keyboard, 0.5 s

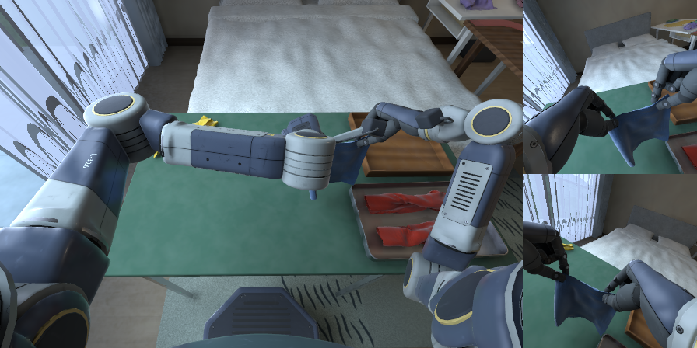R 234 413 377, -42 91 6, -23 -17 96, 0, tips 14 39 125, 16 53 126, 6 45 63, -10 43 56, -22 42 51. L 127 413 353, 37 90 24, 22 17 -96, 0, tips 18 -39 125, 17 -53 126, 7 -45 63, -10 -43 56, -22 -42 51. Base. Head 0 57. Camera 1452, 0 83 56, 100 0 0

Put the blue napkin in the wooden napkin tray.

R> d61 r4 s10 k1 q3 L> d62 r5 s16 k1 q3
